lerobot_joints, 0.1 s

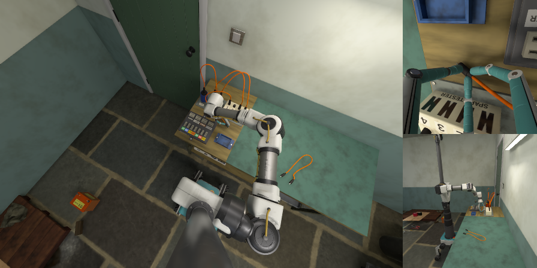R joints 95 -10 -122 80 92 -78 28, 557 100 25, 11 -33 -94, 50 84 -23, 13, tips 0 -21 199, 9 2 197, -8 1 196. Torso joints 390. Base. Camera 44 26 1069, 32 17 -93, 47 -88 0
{"j1.pos": 95.2, "j2.pos": -9.7, "j3.pos": -121.6, "j4.pos": 80.4, "j5.pos": 92.4, "j6.pos": -78.2, "j7.pos": 27.9, "grip.pos": 7, "thumb_x.pos": 0.0, "thumb_y.pos": -21.3, "thumb_z.pos": 199.3, "index_x.pos": 9.3, "index_y.pos": 1.7, "index_z.pos": 196.7, "middle_x.pos": -8.0, "middle_y.pos": 0.9, "middle_z.pos": 195.7, "t1.pos": 389.5, "forward.pos": 0.0, "left.pos": 0.0, "turn_left.pos": 0.0}

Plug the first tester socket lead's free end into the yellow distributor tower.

{"j1.pos": 98.1, "j2.pos": -6.4, "j3.pos": -121.1, "j4.pos": 87.6, "j5.pos": 89.1, "j6.pos": -75.3, "j7.pos": 39.1, "grip.pos": 6, "thumb_x.pos": 0.0, "thumb_y.pos": -19.1, "thumb_z.pos": 199.8, "index_x.pos": -6.6, "index_y.pos": -1.4, "index_z.pos": 190.6, "middle_x.pos": 8.0, "middle_y.pos": -2.2, "middle_z.pos": 189.6, "t1.pos": 389.6, "forward.pos": 0.0, "left.pos": 0.1, "turn_left.pos": 0.0}
